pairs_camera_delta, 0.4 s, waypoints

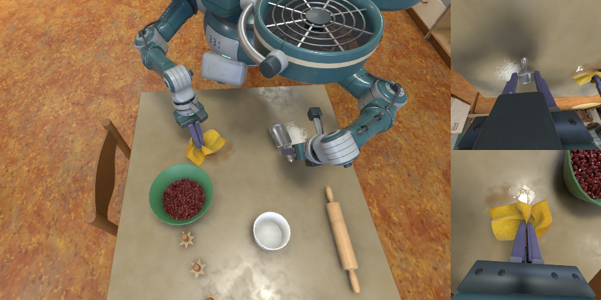R -81 -20 763, 17 70 70, -84 48 -27, 3. L 195 0 696, -12 2 99, -97 21 -12, 36. Camera 1249, 0 -50 -86

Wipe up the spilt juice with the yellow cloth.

R: position x=+12 y=+18 z=-8 rotation rx=-0.3 ry=+0.0 rz=+0.2 grip=-3 | L: position x=+0 y=+0 z=+0
